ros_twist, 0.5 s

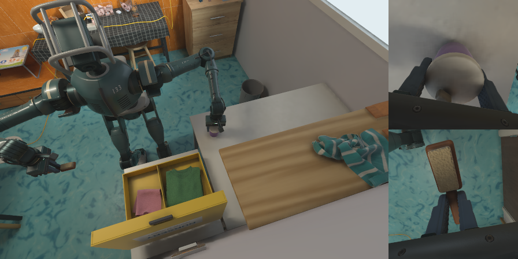R 353 -283 980, 0 0 -100, 100 -1 0, 15. L 267 502 802, 1 -1 -100, -25 -97 0, 63. Base. Camera 759 266 1730, -49 11 -86, 27 96 -3

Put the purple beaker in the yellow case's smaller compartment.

right_twist: {linear: {x: 0.000, y: 0.000, z: 0.000}, angular: {x: 0.00, y: 0.00, z: 0.00}}
right_gripper: {position: 0.000}
left_twist: {linear: {x: 0.004, y: -0.012, z: 0.115}, angular: {x: 0.00, y: 0.00, z: 0.00}}
left_gripper: {position: 0.059}
cmd_vel: {linear: {x: 0.000, y: 0.000}, angular: {z: 0.000}}
